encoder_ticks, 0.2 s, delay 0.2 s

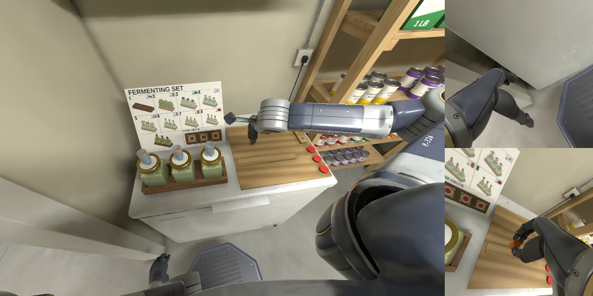R joints 58 97 -94 120 56 -80 88, 458 -227 1042, 0 -1 -100, 94 -34 1, 13, tips 15 32 124, 24 61 125, 7 59 125, -10 43 56, -22 41 51. L joints 86 -21 7 51 57 -49 -139, 171 236 521, 0 0 -100, -100 1 0, 96, tips 15 12 123, 21 -106 124, 4 -106 125, -13 -107 122, -28 -104 102. Torso joints 629. Base. Head -14 52. Camera 105 -20 1483, 60 -15 -79, -25 -97 0
2707,3151,979,3418,2688,1141,3044,13,15,32,124,24,61,125,7,59,125,-10,43,56,-22,41,51,3032,1809,2123,2631,2695,1486,469,96,15,12,123,21,-106,124,4,-106,125,-13,-107,122,-28,-104,102,629,0,0,2048,1885,2636

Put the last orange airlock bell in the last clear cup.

2530,3205,1066,3388,2783,1068,3061,0,16,42,122,23,55,123,6,56,124,-10,43,55,-21,41,51,3031,1808,2123,2633,2694,1485,470,96,15,12,123,21,-106,124,4,-106,125,-13,-107,122,-28,-104,102,628,0,0,2048,1886,2635
